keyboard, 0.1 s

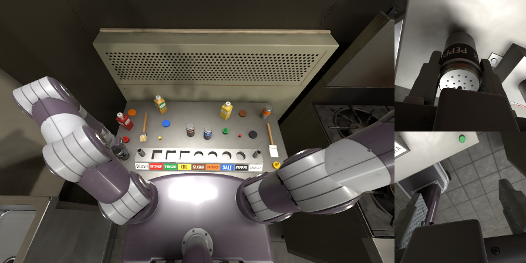R 458 615 156, 0 100 0, 97 0 -26, 94. L -409 760 308, 0 100 0, 98 0 21, 47. Base. Head 0 60. Camera 1688, 0 87 50, 100 0 0

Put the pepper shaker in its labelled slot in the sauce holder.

L> r2 x10
